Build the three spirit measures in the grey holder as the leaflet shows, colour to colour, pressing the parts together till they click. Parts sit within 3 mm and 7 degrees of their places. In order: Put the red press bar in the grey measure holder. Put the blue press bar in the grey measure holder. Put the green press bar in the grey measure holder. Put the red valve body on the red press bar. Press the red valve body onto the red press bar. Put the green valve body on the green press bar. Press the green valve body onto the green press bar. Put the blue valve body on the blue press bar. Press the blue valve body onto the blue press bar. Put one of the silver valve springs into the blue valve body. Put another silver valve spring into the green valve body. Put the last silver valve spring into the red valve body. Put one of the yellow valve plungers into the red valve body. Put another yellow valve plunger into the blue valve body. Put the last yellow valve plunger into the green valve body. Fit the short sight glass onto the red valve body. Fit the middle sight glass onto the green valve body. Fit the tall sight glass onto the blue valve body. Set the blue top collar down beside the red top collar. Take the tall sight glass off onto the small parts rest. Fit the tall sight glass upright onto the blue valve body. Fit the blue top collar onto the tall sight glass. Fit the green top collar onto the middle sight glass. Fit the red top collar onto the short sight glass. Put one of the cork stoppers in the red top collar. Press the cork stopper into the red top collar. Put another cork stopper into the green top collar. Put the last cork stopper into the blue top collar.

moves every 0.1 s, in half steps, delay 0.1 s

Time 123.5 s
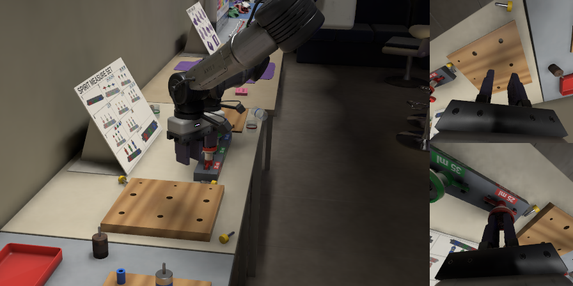C521 R500648639500600500553500415013e534602713 L488627559500600500431500427028e536534512

hold
hold
hold
hold
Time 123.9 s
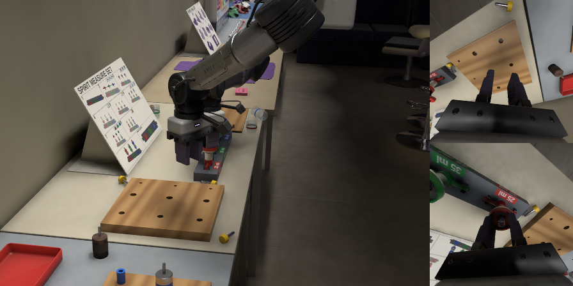C521 R500648639500600500553500415029e534602713 L488627559500600500431500427028e536534512

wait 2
R502474516 L514494491500500500539
R507452537 L531494479500502500500
R510454573500502500500 L547528468
R516470609 L560568460500502500500
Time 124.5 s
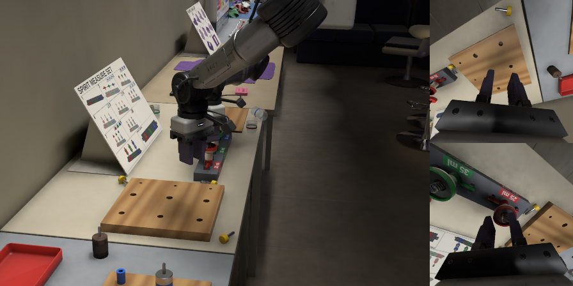C521 R500642644500600499552499415029e535602721 L492627555500600500431500428028e538529511

R520480630501502499500 L567590459500504500500
R520486630501502499500e532490621 L568592457
R519488628500504500500 L563586457500502500500
R520488630 L554582463500502500500
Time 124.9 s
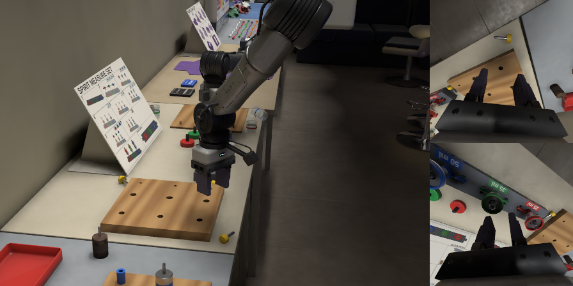C521 R504637671500600499551500414029e542600747 L507646546500600500429500429059e541535512

R520488630501502499500 L540568475500502500500
R519486628503502500500 L525550485
R519486628 L510526490
R520488627500502500500
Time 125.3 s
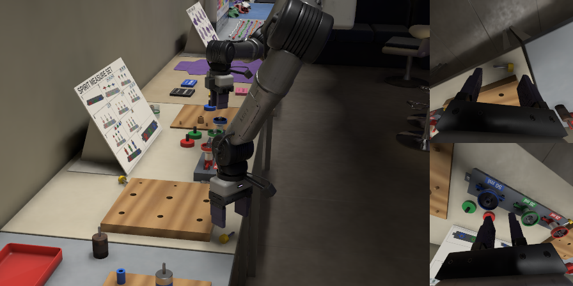C521 R508634699500600500549500413029e553592771 L514659541500600500429500430067e542542513

R519488628500504500500 L500500500
R518486627500504500500
R519486628
R520486627500502500500
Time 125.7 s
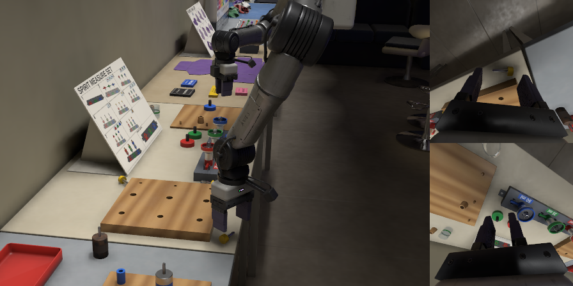C521 R513631727500600500547500412029e566574792 L514659541500600500429500430067e542542513

R519488628501504499500
R518488624
R516488611500502500500
R514488590
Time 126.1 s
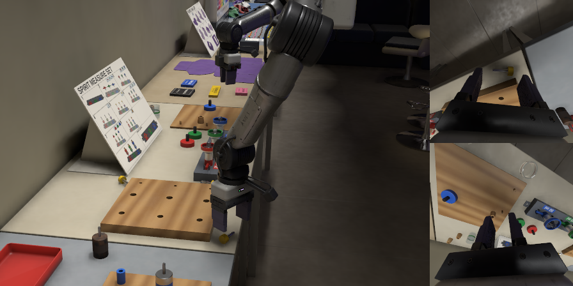C521 R517628754500600500546500411029e576553805 L514659541500600500429500430067e542542513

R507494551
R502498516
hold
hold
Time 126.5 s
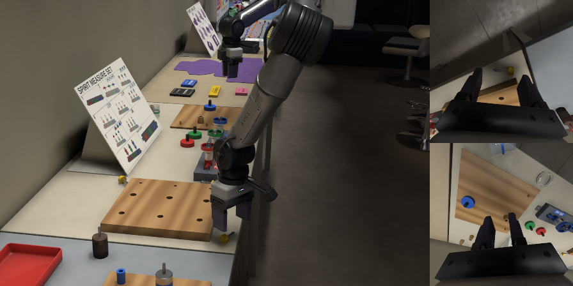C521 R518627764500600500545500411029e578547807 L514659541500600500429500430067e542542513

L497514500500490500500
L494530497500480500500
L497540497500484500500
L499542499
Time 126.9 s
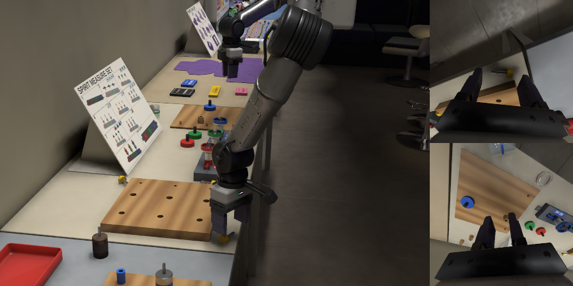C521 R518627764500600500545500411029e578547807 L514664540500600500435500424067e542547514

L500536500499498499500
L500526500e495520509
L500512500
L500504500
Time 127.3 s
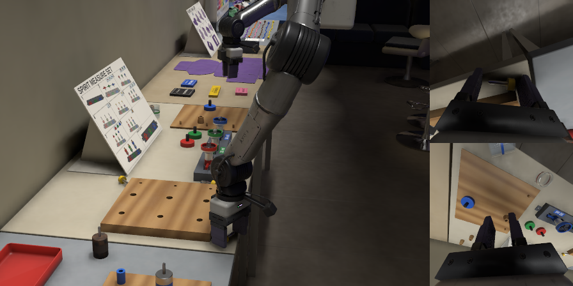C521 R518627764500600500545500411029e578548807 L514671540501600500436500423067e542552516

hold
L500500500500500500460
L500498500500500500460
L500498500500500500460
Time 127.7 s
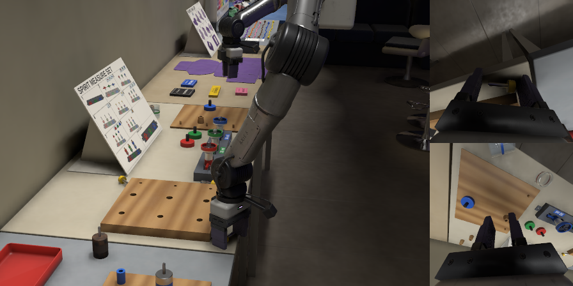C521 R518627764500600500545500411029e578548807 L514671541501600500436500423067e542552516

L500500500500500500460
L500500500500500500460
L500500500500500500460
L500500500500500500490
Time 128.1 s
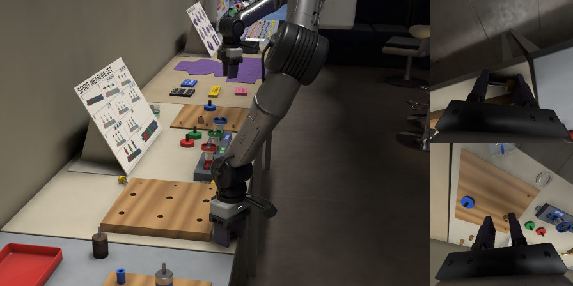C521 R518627764500600500545500411029e578548807 L514671541501600500436500423045e542552516

L500500500500500500490
L500500500500500500490
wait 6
L500500497
hold
hold
hold
L497476503501502501500
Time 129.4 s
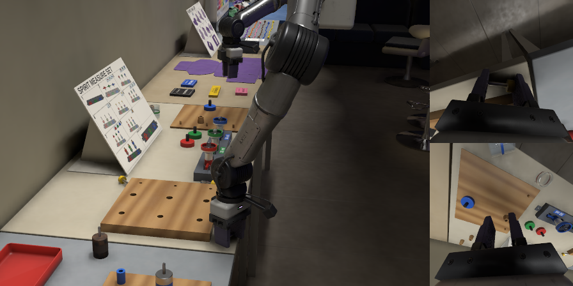C521 R518627764500600500545500411029e578548807 L514671540501600500436500423045e542552516

L492450512501508501500
L475438532500522500500
L458440556500540500500
L443458578500554500500
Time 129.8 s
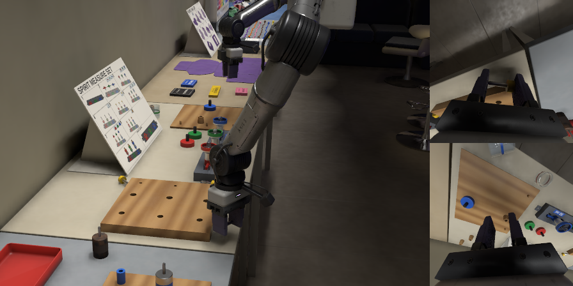C521 R518627763500600500545500411029e578548807 L510660545500600500427500431045e540545514

L436476588500562500500
L433486594500564500500
L436490591500564500500
L443504578500556500500
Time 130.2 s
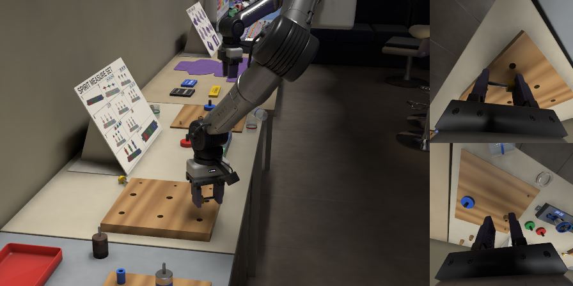C521 R518627764500600500545500411029e578548807 L496655564500600500404500471045e533554519

L455518562500544500500
L470532540500528500500
L485538519500514500500
L496526507501506501500
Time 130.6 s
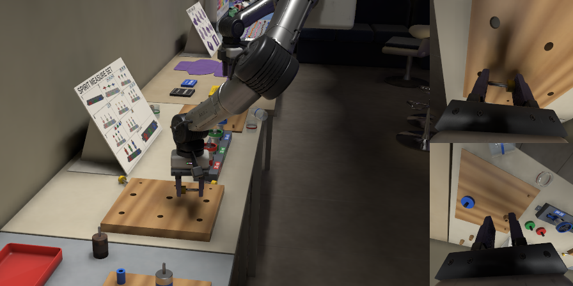C521 R518627764500600500545500411029e578548807 L487660576501600500400501500045e527564526

hold
hold
hold
L500512500
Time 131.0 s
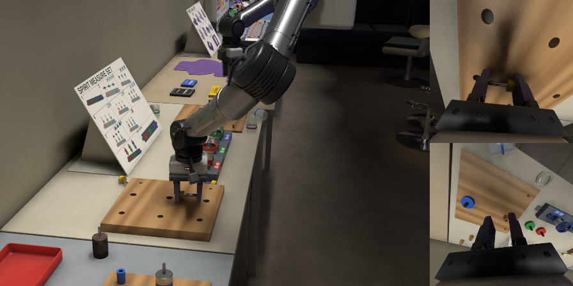C521 R518627763500600500545500411029e578548807 L487662576500600500400500501045e527564527

L501522499
L500516500
hold
hold
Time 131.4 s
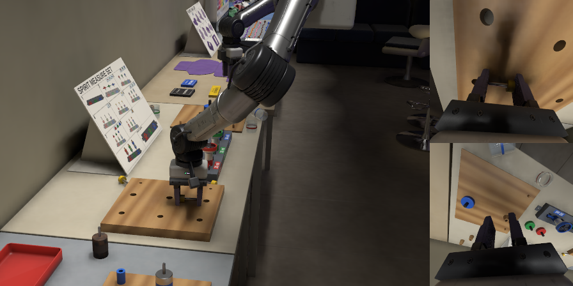C521 R518627764500600500545500411029e578548807 L487665576500600500400500501045e527566528

hold
L500500500499500499527
hold
L500500500
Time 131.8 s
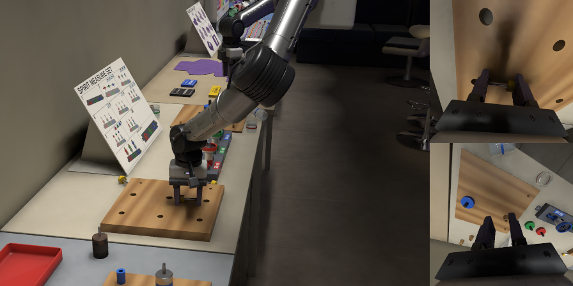C521 R518627764500600500545500411029e578548807 L487665576500600500400501501050e527566528

hold
hold
hold
hold
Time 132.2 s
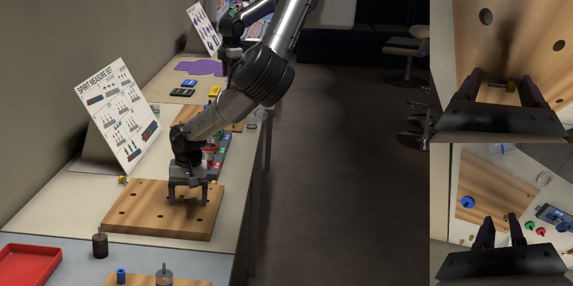C521 R518627764500600500545500411029e578548807 L487665576501600500400501501072e527566528

hold
L500470500500504500472
L497442500500512500500
L493438499501536501500
L492452503501560501500
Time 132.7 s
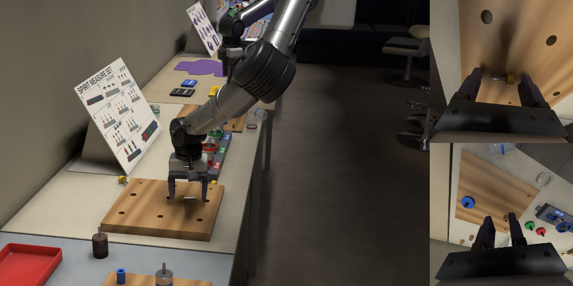C521 R518627763500600500545500411029e578548807 L487657576500600500400500509071e527560525

L490472505500572500500
L490488505501574499500
L490496505501574499500
L490498502500574500500
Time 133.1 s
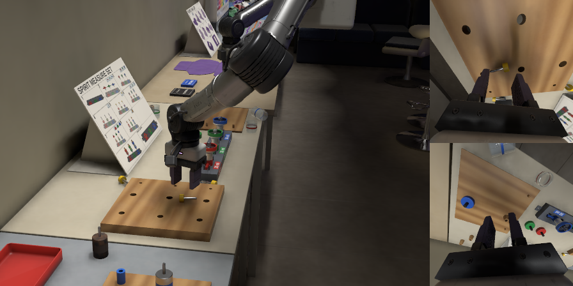C521 R518627764500600500545500411029e578548807 L485651577500600501419500559044e524557524

L490496505500574500500
L492496503501574499500
L490498502500574497500
L489500503500572500500
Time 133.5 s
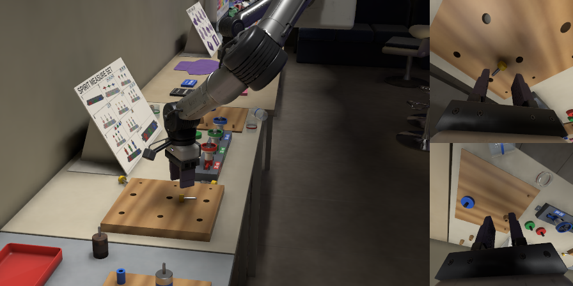C521 R518627764500600500545500411029e578548807 L483651577502600501463500593044e521556525

L492510503500558500500e482498508
L496518502500540500500
L496512502500520500500
hold
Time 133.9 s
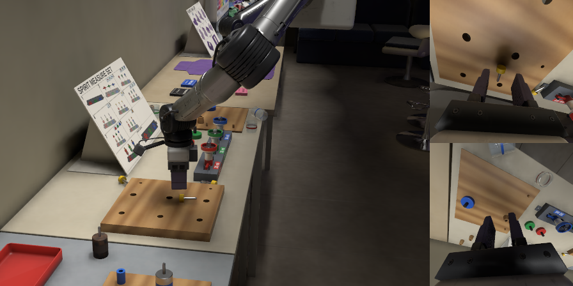C521 R518627763500600500545500411029e578548807 L481653578502600500500500600044e518556527

L500500500
hold
L501504499
L501528499
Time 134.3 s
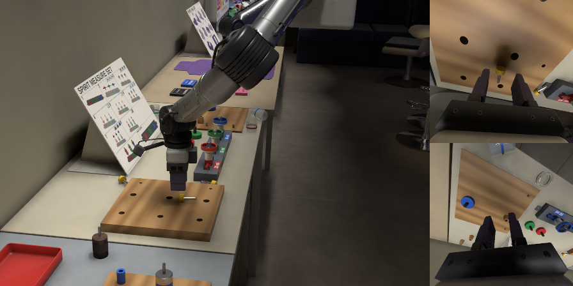C521 R518627764500600500545500411029e578548807 L481653578502600500501500600044e518557527

L500552500
L501554501
L501540501
L500520500
